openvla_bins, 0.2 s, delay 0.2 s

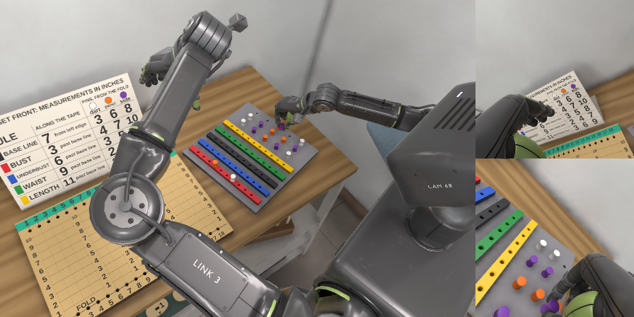R 148 -109 1219, -7 58 81, -73 -58 36, 0, tips 15 35 124, 17 57 125, 6 44 71, -10 40 63, -21 39 57. L -130 -145 787, -7 59 80, 74 57 -35, 96, tips 15 12 123, 21 -106 124, 4 -106 125, -13 -107 122, -28 -104 102. Base. Camera 988, 7 -59 -81

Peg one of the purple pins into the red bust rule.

96 135 120 128 128 128 0 128 128 128 128 128 128 128 128 127 128 128 127 128 128 127 128 128 128 128 128 128 255 128 128 128 128 128 128 128 128 128 128 128 128 128 128 128 128 128 128
